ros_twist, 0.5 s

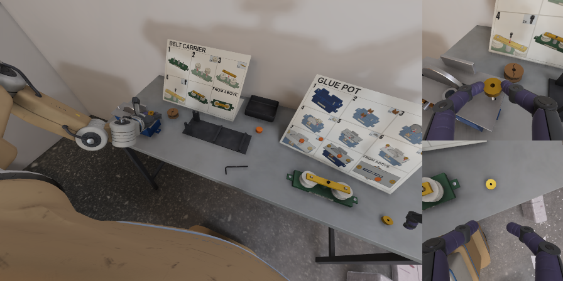R 338 -429 984, 20 -14 -97, -40 -91 5, 39, tips 0 -28 146, 0 28 146. L 453 463 957, 80 34 -50, 39 -92 -1, 21, tips 0 19 146, 0 -18 146. Base. Head 23 53. Camera 85 29 1439, 56 24 -80, 39 -92 0

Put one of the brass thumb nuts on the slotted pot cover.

right_twist: {linear: {x: 0.000, y: 0.000, z: 0.000}, angular: {x: 0.00, y: 0.00, z: 0.00}}
right_gripper: {position: 0.040}
right_thumb: {thumb_x: 0.000, thumb_y: 0.000, thumb_z: 0.000}
right_index: {index_x: 0.000, index_y: 0.000, index_z: 0.000}
left_twist: {linear: {x: 0.000, y: 0.000, z: -0.009}, angular: {x: 0.00, y: 0.00, z: 0.00}}
left_gripper: {position: 0.006}
left_thumb: {thumb_x: 0.000, thumb_y: 0.000, thumb_z: 0.000}
left_index: {index_x: 0.000, index_y: 0.002, index_z: -0.003}
cmd_vel: {linear: {x: 0.000, y: 0.000}, angular: {z: 0.000}}
head: {pan: 0.00, tilt: 0.00}
